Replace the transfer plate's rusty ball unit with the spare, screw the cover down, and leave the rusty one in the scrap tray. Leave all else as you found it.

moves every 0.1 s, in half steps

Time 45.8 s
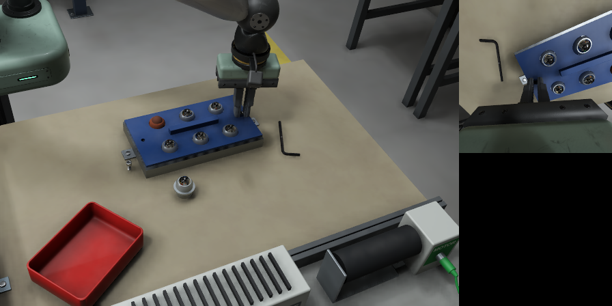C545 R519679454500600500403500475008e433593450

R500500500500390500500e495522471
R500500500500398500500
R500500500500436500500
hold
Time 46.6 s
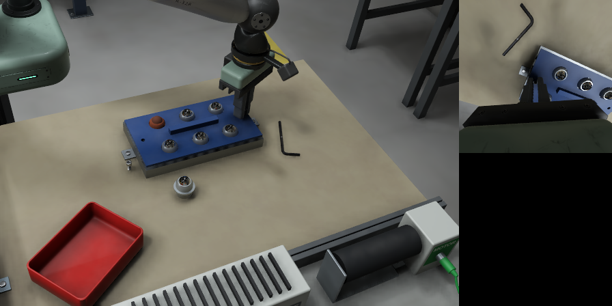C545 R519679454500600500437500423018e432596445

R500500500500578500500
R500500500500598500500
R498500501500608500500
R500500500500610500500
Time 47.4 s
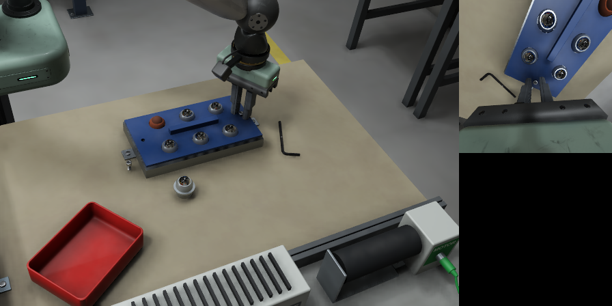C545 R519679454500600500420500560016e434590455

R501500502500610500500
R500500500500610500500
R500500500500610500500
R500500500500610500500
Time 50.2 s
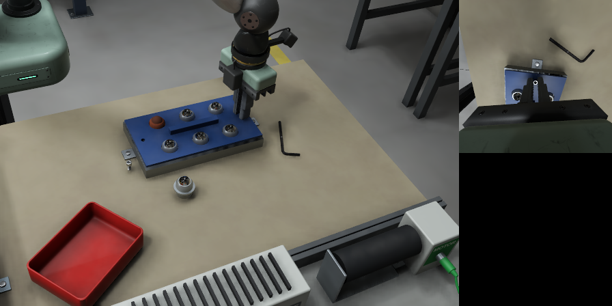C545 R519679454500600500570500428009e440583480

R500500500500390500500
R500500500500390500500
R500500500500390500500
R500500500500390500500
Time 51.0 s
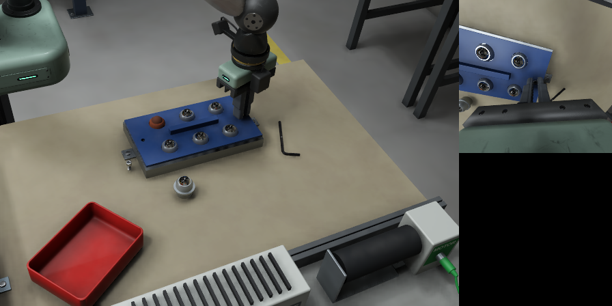C545 R519679454500600500564500577009e437585467

R500500500500390500500
R500500500500390500500
R500500500500390500500
R500500500500390500500
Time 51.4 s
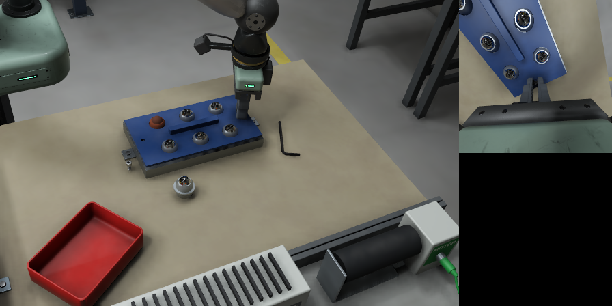C545 R519679454500600500486500599009e435587461

R500500500500390500500
R500500500500390500500
R500500500500390500500
R500500500500390500500e492518468
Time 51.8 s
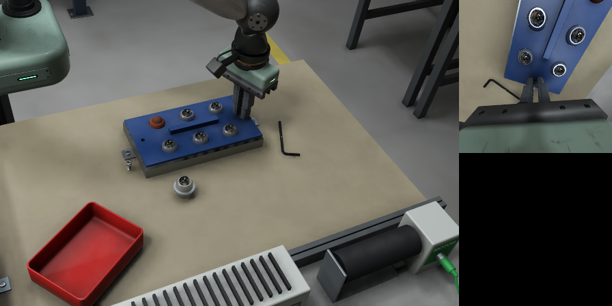C545 R519679454500600500417500555009e434589455

R500500500500390500500
R500500500500390500500
R500500500500390500500
R500500500500390500500
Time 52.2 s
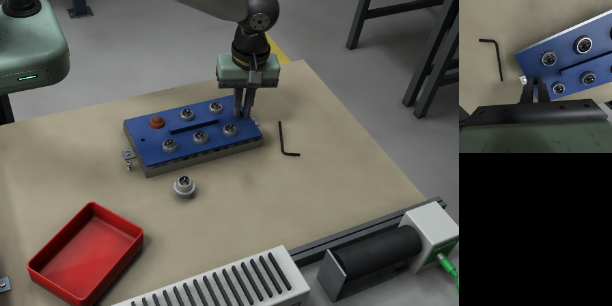C545 R519679454500600500403500475009e433593449

R500500500500390500500
R500500500500396500500
R500500500502436499500
R500500500502478499500
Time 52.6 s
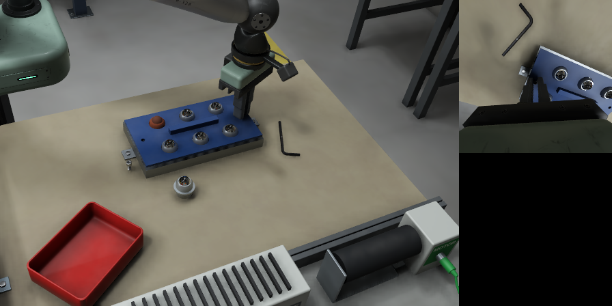C545 R519679454500600500441500419009e432596445

hold
hold
R500500500500524500510
R500500500500550500507
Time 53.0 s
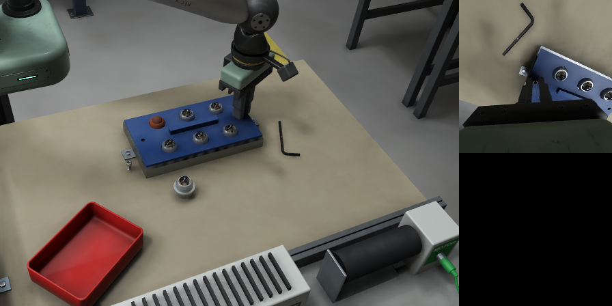C545 R519679454500600500437500422019e432596445

R500500500500578500500e502490512
R500500500500600500500
R500500500500608500500
R500498500500610500500
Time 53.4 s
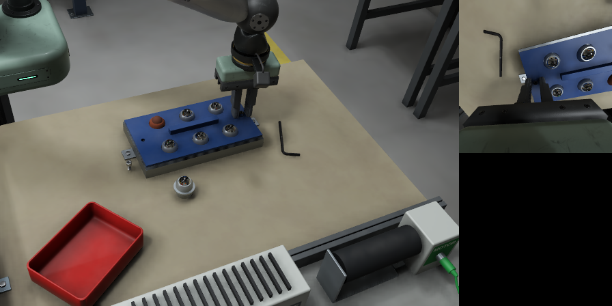C545 R519679454500600500402500481016e433593449

R500498500500610500500
R500500500500610500500
R500500500500610500500
R500500500500610500500
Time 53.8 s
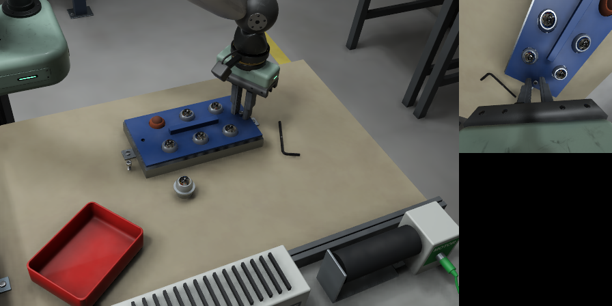C545 R519679454500600500420500560016e434589455

R500500500500610500500e506490521
R500500500500610500500
R500500500500610500500
R500498503500610500500
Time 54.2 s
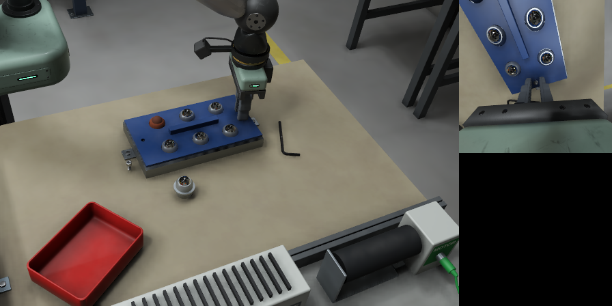C545 R519679454500600500491500600016e435586461

R500500500500610500500
R500500500500610500500
R500500500502610499500
R500500500502610499500
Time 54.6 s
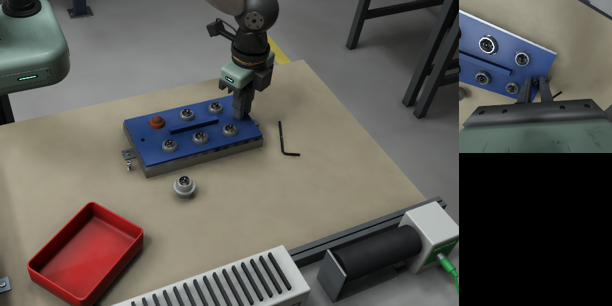C545 R519679454500600500568500573016e437584467

R500500500500610500500
R501500502500608500500
R500500500500610500500
R499500498500610500500
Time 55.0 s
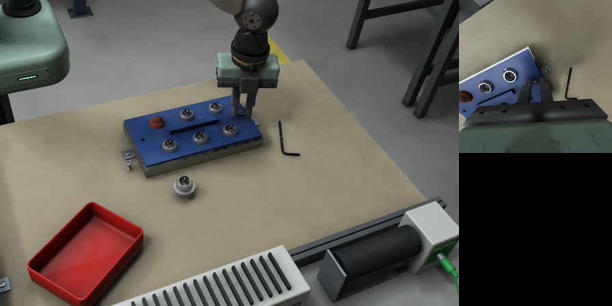C545 R519679454500600500600500498016e438583474

R500500500500610500500
R500500500500610500500
R500500500500610500500
R500500500500610500500
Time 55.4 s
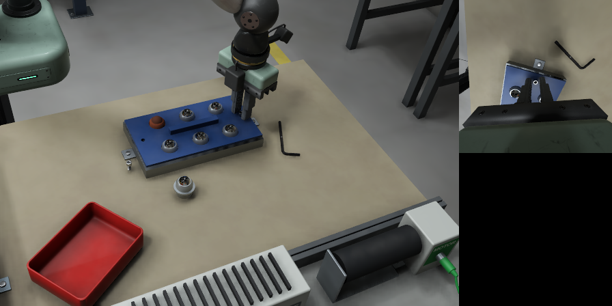C545 R519679454500600500565500424016e440583480

R500500500500610500500e506502521
R500500500500602500500
R500500500500562500500
R500500500500522500500
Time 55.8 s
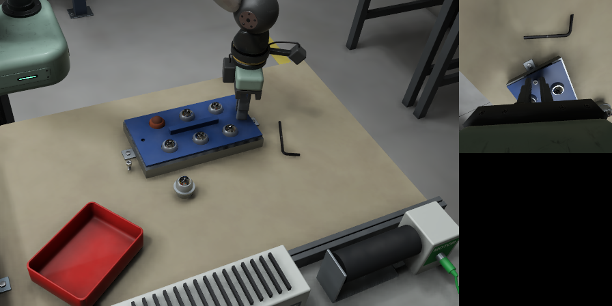C545 R519679454500600500503500400016e442584484

hold
hold
R500500500500476500484
R500500500500448500500
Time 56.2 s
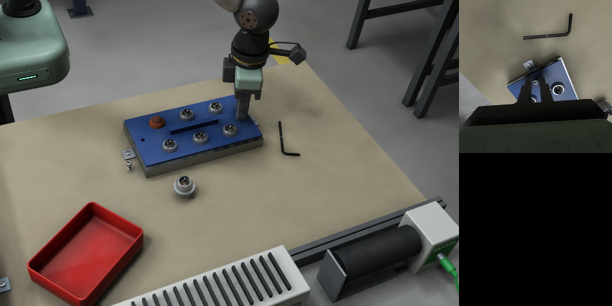C545 R519679454500600500508500400016e441584484

R500500500500422500500
R500500500500400500500
R500500500500392500500
R500500500500390500500
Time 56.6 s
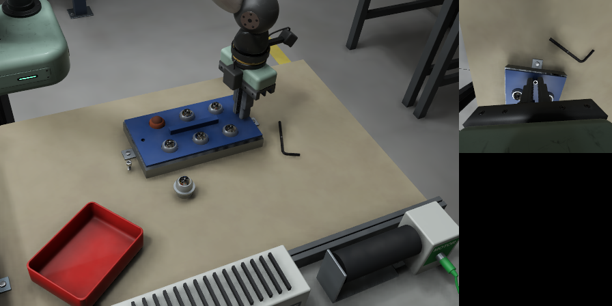C545 R519679454500600500570500428009e440583479

R500500500500390500500
R500500500500390500500
R500500500500390500500
R500500500500390500500
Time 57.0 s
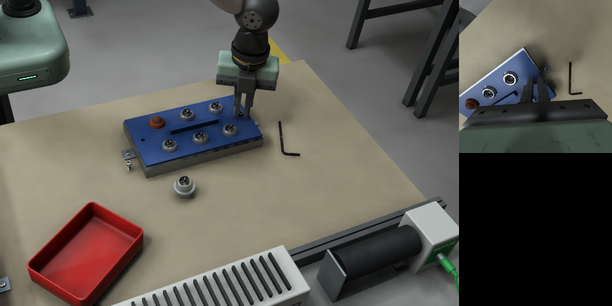C545 R519679454500600500600500504009e438584473

R500500500500390500500
R500500500500390500500
R500500500500390500500
R500500500500390500500
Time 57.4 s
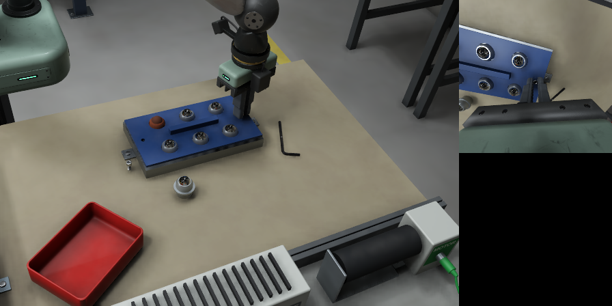C545 R519679454500600500564500577009e437584467

R500500500501390502500
R500500500501390502500
R500500500500390500500e491512466
R500500500500390500500
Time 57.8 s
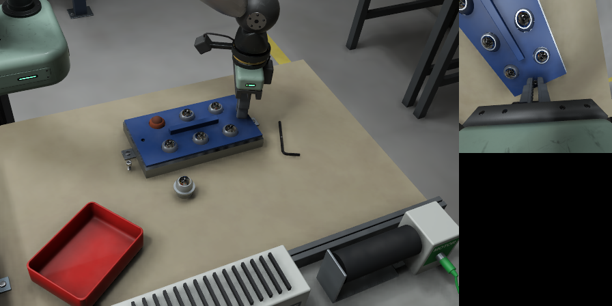C545 R519679454500600500485500599009e435587461

R500500500500390500500
R500500500500390500500
R500500500500390500500
R500500500500390500500
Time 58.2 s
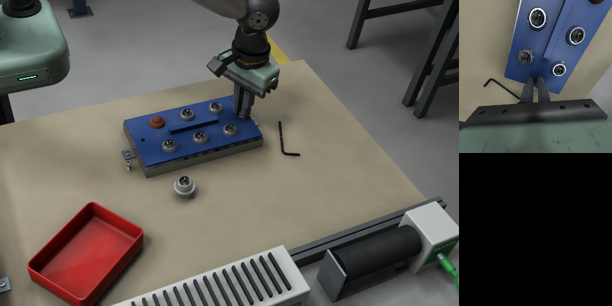C545 R519679454500600500417500555009e434589455

R500500500500390500500
R500500500500390500500
R500500500500390500500
R500500500500390500500e493522469
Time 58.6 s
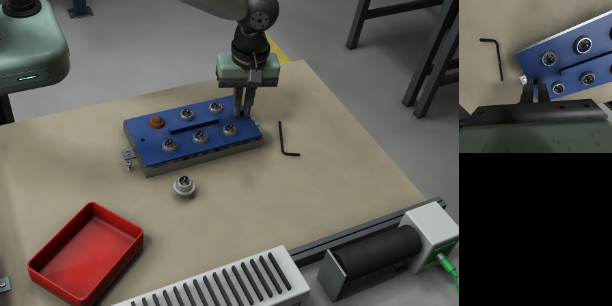C545 R519678454500600500403500475009e433593450

R500500500500392500500
R500500500501398502500
R500500500500436500500
R500500500502478499500
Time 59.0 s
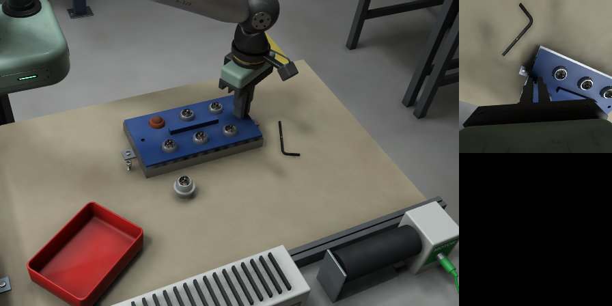C545 R519678454500600500441500419009e432597445

hold
hold
R500500500500524500510
R500500500500550500507
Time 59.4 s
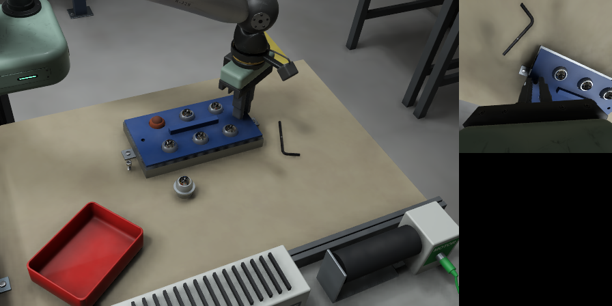C545 R519678454500600500437500423019e432596445

R500500500500578500500
R500500500500600500500
R500500500500608500500
R500500500500610500500
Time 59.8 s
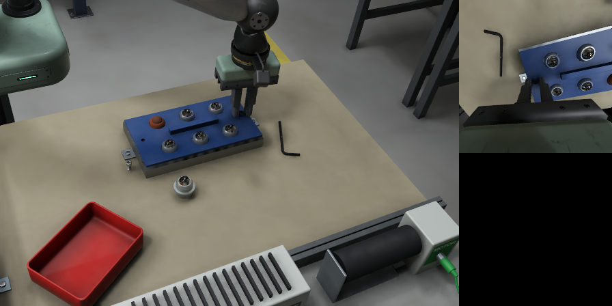C545 R519679454500600500402500481016e433592449

R500498500500610500500
R500500500500610500500e505488519
R500500500500610500500
R500500500500610500500
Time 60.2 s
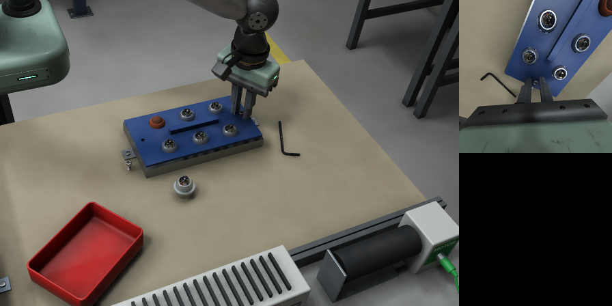C545 R519679454500600500420500560016e434589454

R501500502500610500500
R500500500500610500500
R499500498500610500500
R500500500500610500500
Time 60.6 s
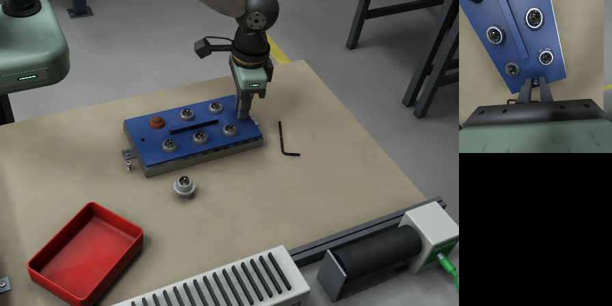C545 R519678454500600500491500600016e435586461

R500502500500610500500
R500500500502610499500
R500498500502610499500
R500500500500610500500
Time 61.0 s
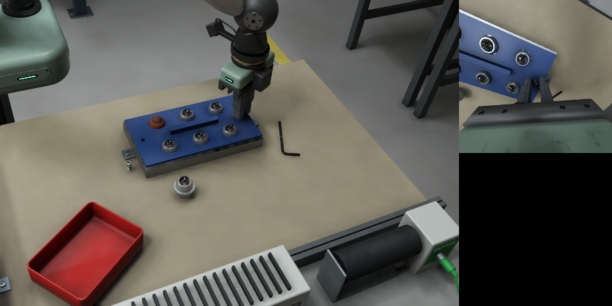C545 R519678454500600500568500573016e437584467

R501502502500610500500
R500500500500610500500
R499500498500608500500
R500500500500610500500
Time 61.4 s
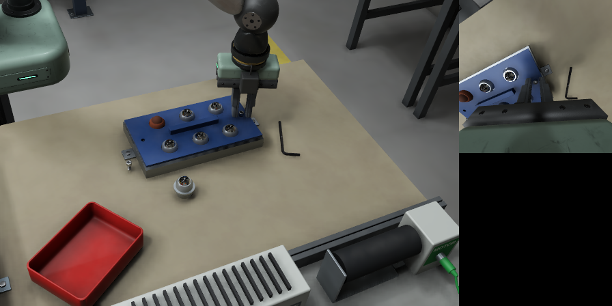C545 R519679454500600500600500498016e438583474

R501500502500610500500e506500521
R500500500500610500500
R499500498500610500500
R501500502500610500500
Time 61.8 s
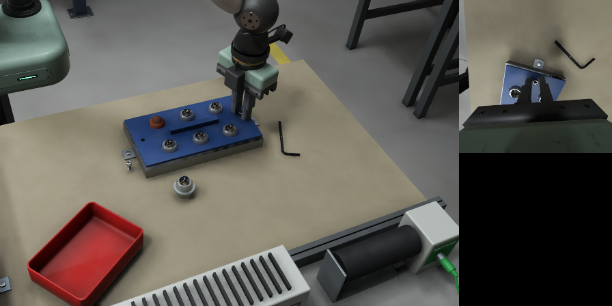C545 R519679454500600500565500424016e440583479

R501500502500610500500
R500500500500602500500
R498500501500564500500
hold
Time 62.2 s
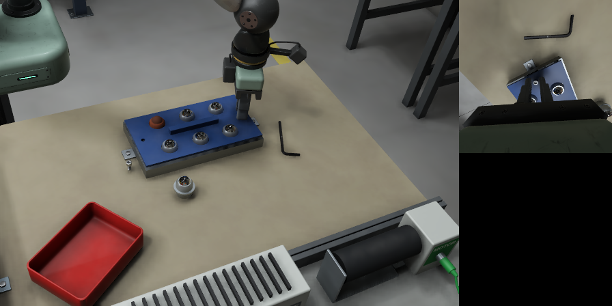C545 R519679454500600500502500400016e442584485

R500500500
hold
R500500500500496500484
R500500500500476500500
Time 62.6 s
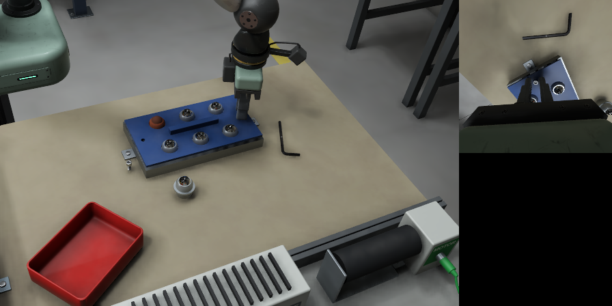C545 R519679454500600500502500400009e442584485

R500500500500452500500
R500500500500424500500
R500500500500402500500
R500500500500392500500
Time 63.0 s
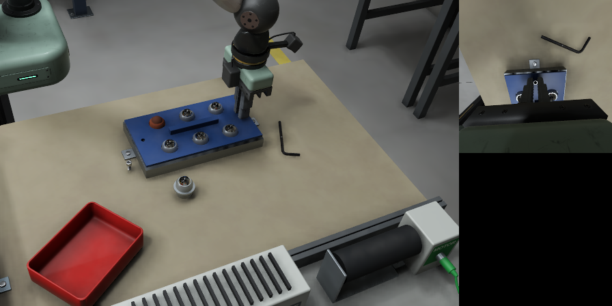C545 R519679454500600500554500416009e440583481

R500500500500390500500
R500500500500390500500
R500500500500390500500
R500500500500390500500
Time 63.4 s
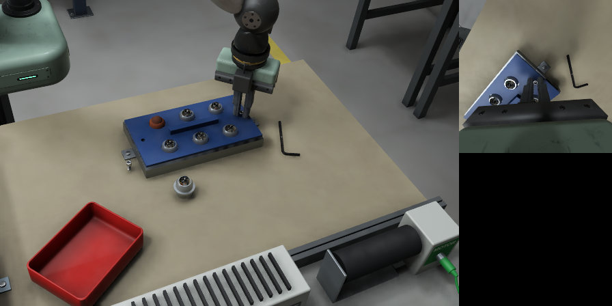C545 R519679454500600500599500483009e439583475

R500500500500390500500
R500500500500390500500
R500500500500390500500
R500500500500390500500
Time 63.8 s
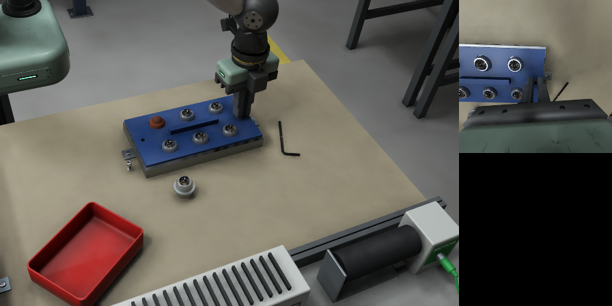C545 R519679454500600500578500562009e437584469

R500500500501390502500
R500500500501390502500e492512465
R500500500500390500500
R500500500500390500500
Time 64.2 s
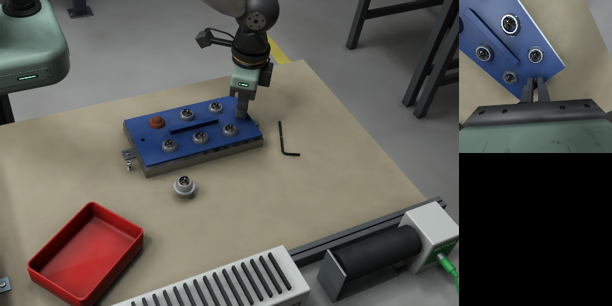C545 R519679454500600500506500600009e435586462

R500500500500390500500
R500500500500390500500
R500500500500390500500
R500500500500390500500
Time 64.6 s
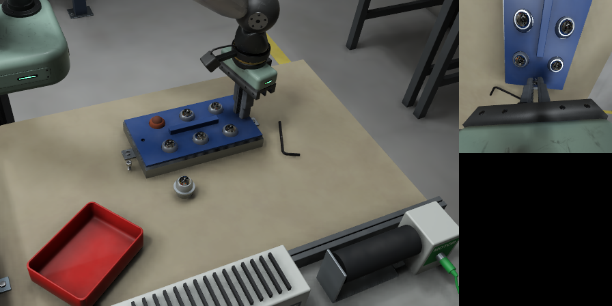C545 R519678454500600500430500571009e434589456

R500500500500390500500
R500500500500390500500e491520469
R500500500500390500500
R500500500500390500500
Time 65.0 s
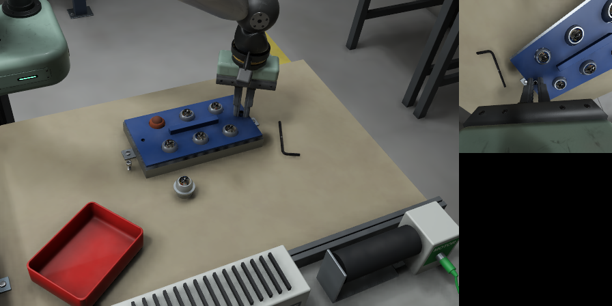C545 R519678454500600500400500496009e433593450

R500500500500390500500
R500502500500390500500
R500500500500398500500
R500500500500436500500
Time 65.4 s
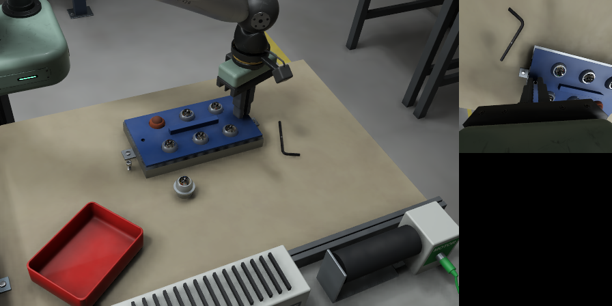C545 R519678454500600500434500424009e432596445

R500500500
hold
R500500500500500500500
hold
R500498500
R500492500
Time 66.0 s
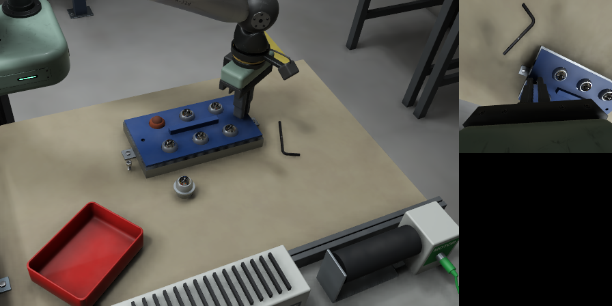C545 R519678454500600500442500418009e432597445

R500484500500504500500
R501480502500526500500
R503480507501554502500
R510484522501578502500
